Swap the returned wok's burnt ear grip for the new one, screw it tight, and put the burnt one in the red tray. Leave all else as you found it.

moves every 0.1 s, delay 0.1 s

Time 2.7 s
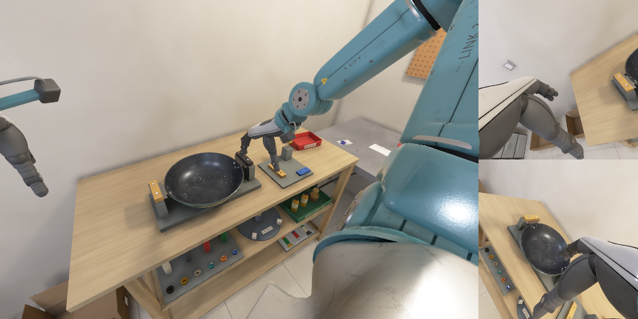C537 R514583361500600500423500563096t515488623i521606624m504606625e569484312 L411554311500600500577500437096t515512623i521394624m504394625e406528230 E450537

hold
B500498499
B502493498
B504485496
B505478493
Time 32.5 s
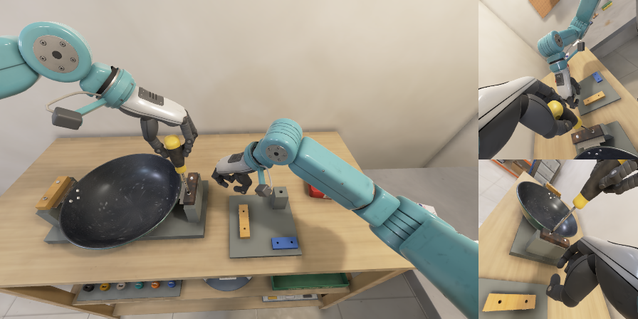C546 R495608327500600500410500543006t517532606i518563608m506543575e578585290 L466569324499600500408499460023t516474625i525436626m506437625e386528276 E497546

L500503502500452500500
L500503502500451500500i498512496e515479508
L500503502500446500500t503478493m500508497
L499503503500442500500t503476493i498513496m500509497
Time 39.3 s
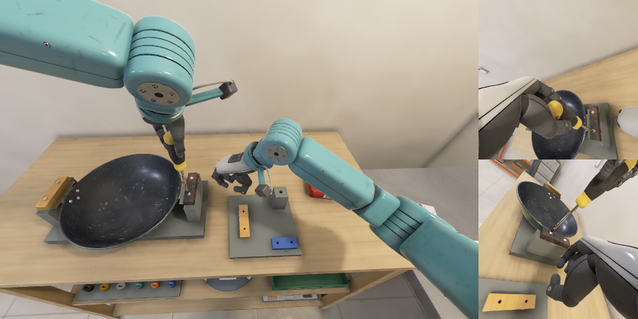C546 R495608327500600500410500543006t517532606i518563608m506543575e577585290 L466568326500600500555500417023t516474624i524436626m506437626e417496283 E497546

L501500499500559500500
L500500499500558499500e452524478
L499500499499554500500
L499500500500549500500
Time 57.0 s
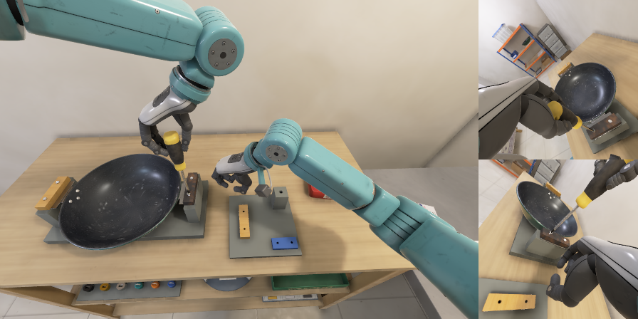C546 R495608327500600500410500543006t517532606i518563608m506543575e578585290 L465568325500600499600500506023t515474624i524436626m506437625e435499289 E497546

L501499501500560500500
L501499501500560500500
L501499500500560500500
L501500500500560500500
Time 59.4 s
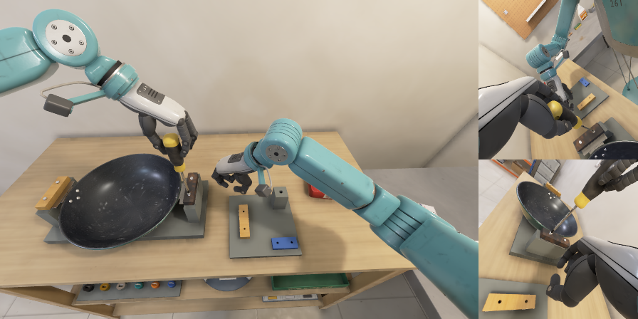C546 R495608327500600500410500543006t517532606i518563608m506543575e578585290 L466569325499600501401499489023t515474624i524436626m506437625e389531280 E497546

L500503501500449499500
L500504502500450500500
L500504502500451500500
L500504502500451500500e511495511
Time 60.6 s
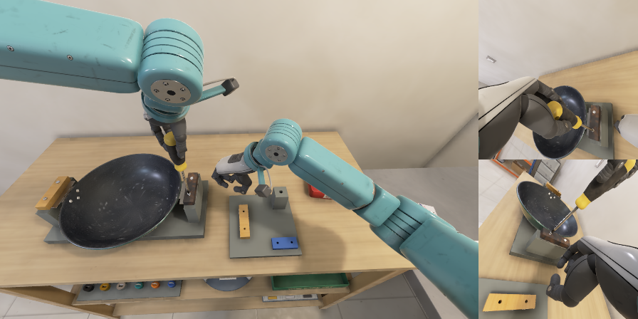C546 R495608327500600500410500543006t517532606i518563608m506543575e578585290 L465569326500600499580499440023t515474624i524436626m506437625e415508289 E497546

L498503499500438501500e544493505
L499503499500440501500e535502506
L500500500500460501500
L501496500500488500500
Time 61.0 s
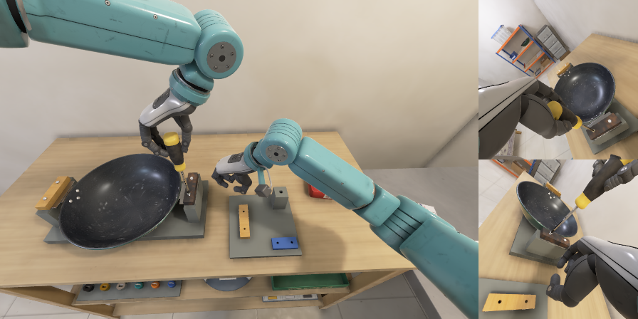C546 R495608327500600500410500543006t517532606i518563608m506543575e578585290 L465569325500600500598500521023t515474624i524436626m506437625e433501290 E497546

L499496500500519500500
L499497500500544500500e481487490
L500498501500557500500
L501499501500560500500e466489486
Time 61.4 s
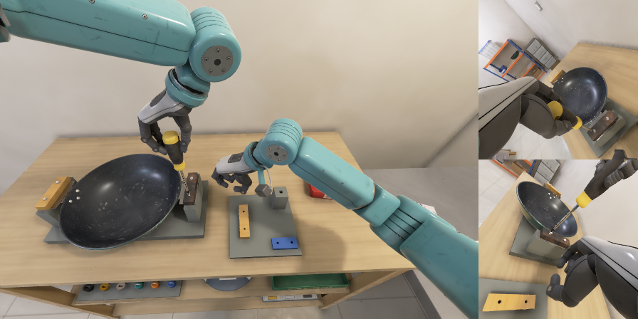C546 R495608327500600500410500543006t517532606i518563608m506543575e578585290 L465568325500600499600500495023t515474624i524436626m506437626e432499289 E497546

L501500501500560500500
L501499500500559499500
L501500500500559499500
L501500500500560500500
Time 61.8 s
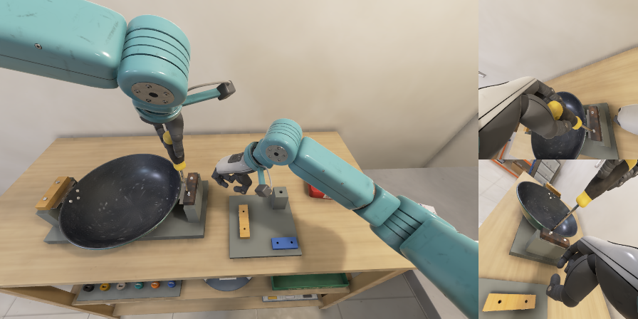C546 R495608327500600500410500543006t517532606i518563608m506543575e578585290 L465568326500600499552500414023t515474624i524436626m506437626e415497283 E497546

L501500499500559500500
L501500499500557500500e455524479
L500500499500553500500
L500500499500548500500
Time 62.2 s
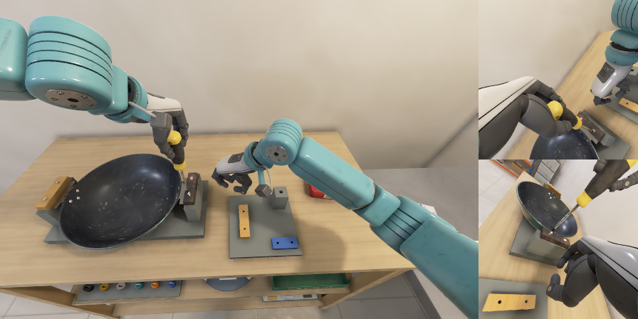C546 R495608327500600500410500543006t517532606i518563608m506543575e578585290 L466568325499600500480500402023t515474624i524436626m506437626e394506274 E497546

L500500500499545499500
L500500500499545499500e489527502
L500500500500545500500e494539511
L499500499501547500500e503548519
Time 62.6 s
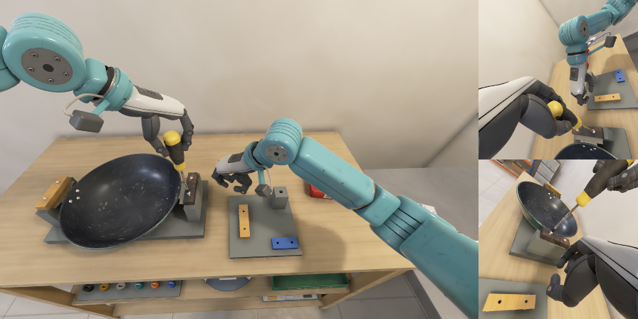C546 R495608327500600500410500543006t517532606i518563608m506543575e578585290 L466567325500600500418500443023t515474624i524436626m506437626e386516272 E497546

L498501498500553500500
L498501498500549500500
L500499499501529500500
L500499499501510500500
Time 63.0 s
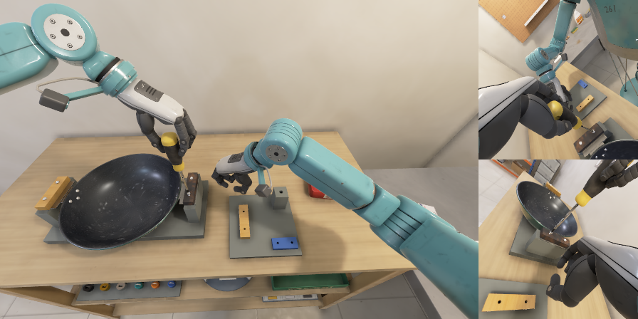C546 R495608327500600500410500543006t517532606i518563608m506543575e578585290 L465568324500600500400500507023t515474624i524436626m506437626e390531280 E497546

hold
L500500501
hold
L500503500
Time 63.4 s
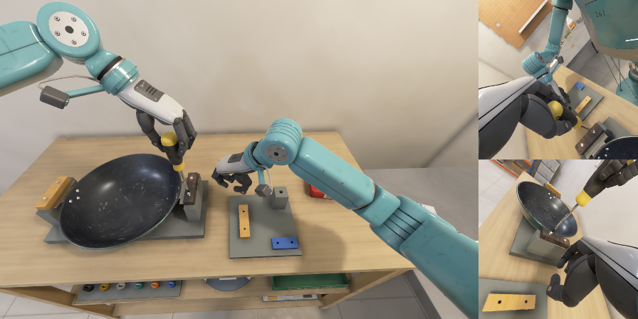C546 R495608327500600500410500543006t517532606i518563608m506543575e578585290 L465568324501600501401500510023t515474624i524436626m506437626e391532281 E497546

L500507499500497500500
L500507500500481501500
L501505501500461501500
L500504501499451500500
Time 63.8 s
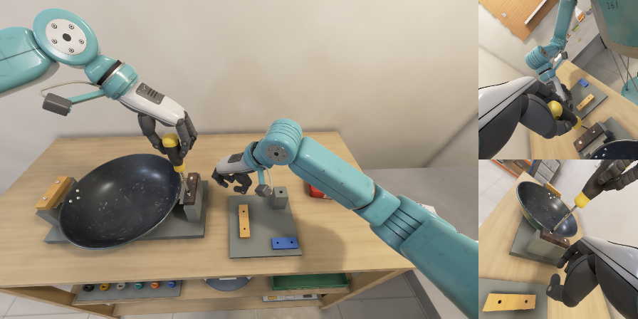C546 R495608327500600500410500543006t517532606i518563608m506543575e578585290 L466569324499600501400499492023t515474624i524436626m506437625e389532280 E497546

L500504501500450499500
L501503502500450500500
L501503502500451500500
L500504502500451500500
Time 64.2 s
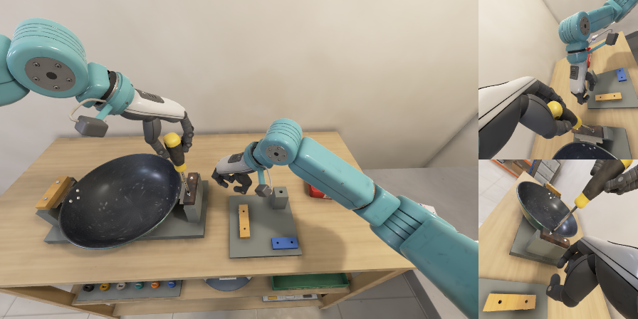C546 R495608327500600500410500543006t517532606i518563608m506543575e578585290 L466569325499600500430499428023t515474624i524436626m506437625e385526274 E497546

L499504501500447500500e519493518
L499504501500442500500e530490525
L499504502500439500500e542481528
L498503501500438501500e549478527
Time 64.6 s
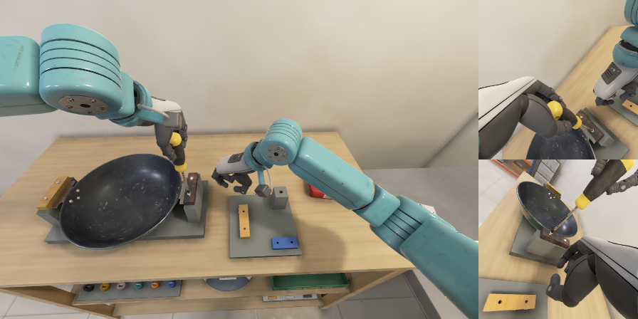C546 R495608327500600500410500543006t517532606i518563608m506543575e578585290 L466569326500600499501499400023t515474624i524436626m506437625e392521280 E497546

L498504500500438501500e554471521
L499504499500439501500e560459511
L498504499500438501500e561457503
L498503499500438501500e558468500
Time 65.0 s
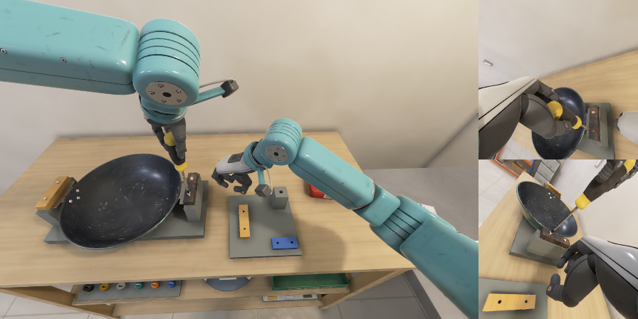C546 R495608327500600500410500543006t517532606i518563608m506543575e578585290 L465569326501600500577499437023t515474624i523436626m506437625e414508289 E497546

L498503499500438501500e547490505
L499503499499438501500t504479494i499512496e537502507
L500501499499455500500e526500503
L501497500500482500500
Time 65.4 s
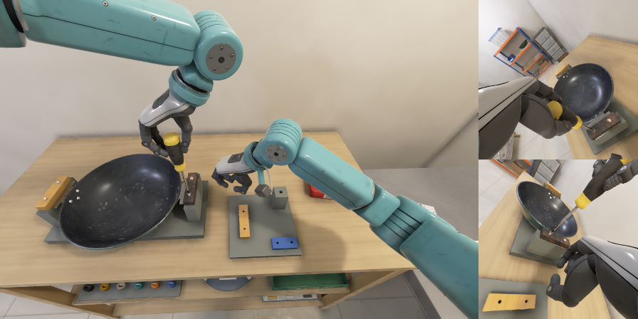C546 R495608327500600500410500543006t517532606i518563608m506543575e578585290 L465569325500600499598500518023t515474624i524436626m506437625e433501290 E497546

L500495500500514500500
L499496500500540500500
L499498501501555500500e475485487
L500500501500559500500
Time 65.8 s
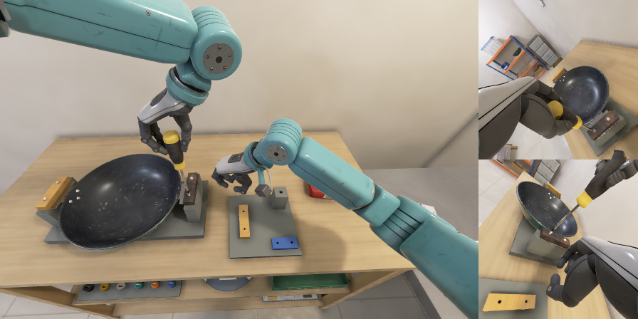C546 R495608327500600500410500543006t517532606i518563608m506543575e578585290 L465568325500600499600500499023t516474624i525436626m506437625e433498288 E497546

L501500501500560500500
L502499500500560500500
L501499500500560500500
L501500499500560500500
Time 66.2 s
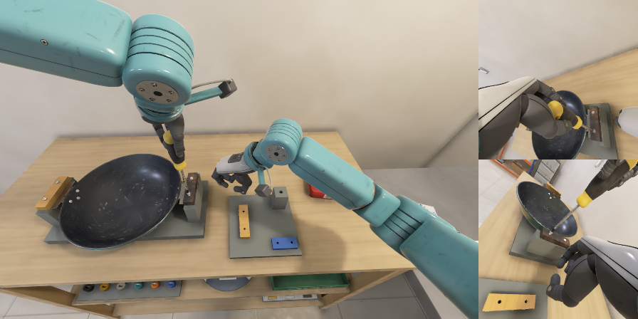C546 R495608327500600500410500543006t517532606i518563608m506543575e578585290 L465568326499600499555500417023t516474624i525436626m506437625e417496282 E497546

L501500499500559500500e446522480
L501500499500558500500
L500500500500554499500e462524482
L499500500499549499500
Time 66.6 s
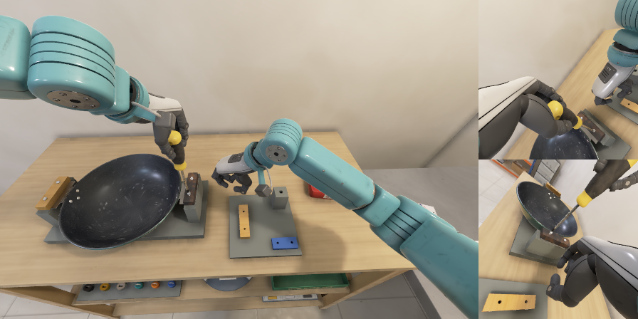C546 R495608327500600500410500543006t517532606i518563608m506543575e578585290 L466568325499600500473500404023t516474624i525436626m506437625e395504274 E497546

L500500500499545500500
L500500500500544500500e488528502
L500500500500543499500e492540510
Re500499501 L499500499500544500500e499546516
